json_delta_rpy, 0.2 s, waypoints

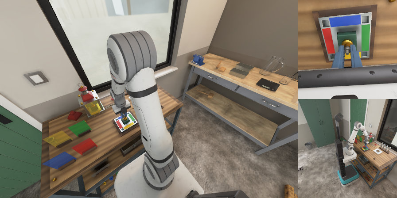R 459 15 107, 1 0 -100, 5 -100 0, 12. Base. Camera -8 105 707, 60 -39 -70, -55 -83 0

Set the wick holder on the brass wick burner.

{"arm": {"position": {"x": -0.6, "y": 0.5, "z": -0.2}, "grip": 0.23}, "base": {"forward": -0.2, "left": -0.1, "turn_left": 0.0}}
